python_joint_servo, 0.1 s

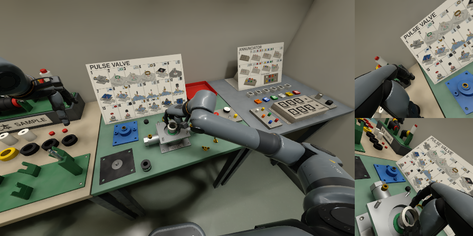R joints 35 52 -43 129 44 -65 32, 522 -44 101, 8 9 -99, 76 64 12, 25, tips 16 17 123, 26 72 125, 6 45 64, -14 42 56. L joints 72 107 -61 114 -95 65 -134, 521 328 234, 0 -1 -100, -97 -26 0, 96, tips 17 13 122, 29 -106 123, 6 -107 125, -18 -107 121. Torso joints 629. Base. Head -8 45. Camera 131 -11 537, 70 -10 -71, -14 -99 0
right.servo_j([0.618, 0.904, -0.750, 2.249, 0.772, -1.143, 0.554])
right.gripper.move(0.025)
right.move_thumb(0.016, 0.017, 0.123)
right.move_index(0.026, 0.072, 0.125)
right.move_middle(0.006, 0.045, 0.064)
right.move_ring(-0.014, 0.042, 0.056)
left.servo_j([1.252, 1.866, -1.057, 1.983, -1.666, 1.138, -2.335])
left.gripper.move(0.096)
left.move_thumb(0.017, 0.013, 0.122)
left.move_index(0.029, -0.106, 0.123)
left.move_middle(0.006, -0.107, 0.125)
left.move_ring(-0.018, -0.107, 0.121)
torso.move(0.629)
base.move(0.000, 0.000, 0.000)
head.move(-0.139, 0.785)

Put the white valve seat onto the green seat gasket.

right.servo_j([0.609, 0.898, -0.760, 2.247, 0.755, -1.135, 0.556])
right.gripper.move(0.010)
right.move_thumb(0.017, 0.031, 0.121)
right.move_index(0.025, 0.058, 0.122)
right.move_middle(0.006, 0.044, 0.064)
right.move_ring(-0.013, 0.042, 0.057)
left.servo_j([1.252, 1.867, -1.057, 1.983, -1.666, 1.137, -2.335])
head.move(-0.140, 0.785)
